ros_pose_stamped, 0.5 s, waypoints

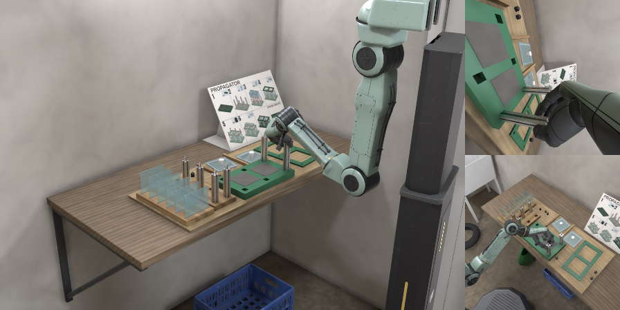R 484 -272 1019, -18 -69 -70, 97 -26 0, 15, tips 20 39 148, 31 72 150, 8 73 149, -14 52 67. Base. Camera -383 1640 1913, 46 -79 -41, -86 -50 0
pose: {position: {x: 0.4839, y: -0.2717, z: 1.0191}, orientation: {x: 0.731, y: 0.563, z: -0.305, w: 0.233}}
gripper: {position: 0.0149}
thumb: {thumb_x: 0.0196, thumb_y: 0.0385, thumb_z: 0.1482}
index: {index_x: 0.0307, index_y: 0.0723, index_z: 0.1496}
middle: {middle_x: 0.0078, middle_y: 0.0727, middle_z: 0.1493}
ring: {ring_x: -0.0139, ring_y: 0.0517, ring_z: 0.0669}
base: {forward: 0.0000, left: 0.0000, turn_left: 0.000}

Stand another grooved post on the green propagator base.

pose: {position: {x: 0.4841, y: -0.2718, z: 1.0168}, orientation: {x: 0.733, y: 0.563, z: -0.302, w: 0.234}}
gripper: {position: 0.0001}
thumb: {thumb_x: 0.0207, thumb_y: 0.0521, thumb_z: 0.1442}
index: {index_x: 0.0295, index_y: 0.0648, index_z: 0.1470}
middle: {middle_x: 0.0074, middle_y: 0.0660, middle_z: 0.1466}
ring: {ring_x: -0.0138, ring_y: 0.0517, ring_z: 0.0668}
